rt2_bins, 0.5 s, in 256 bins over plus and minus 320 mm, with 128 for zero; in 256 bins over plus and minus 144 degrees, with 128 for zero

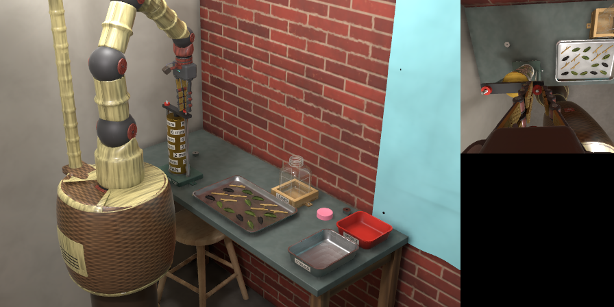R 467 180 1093, 1 0 -100, -6 -100 0, 20. Base. Camera -989 -1632 2046, 61 65 -45, 73 -68 0

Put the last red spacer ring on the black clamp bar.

0 128 128 123 128 128 128 233 128 128 128
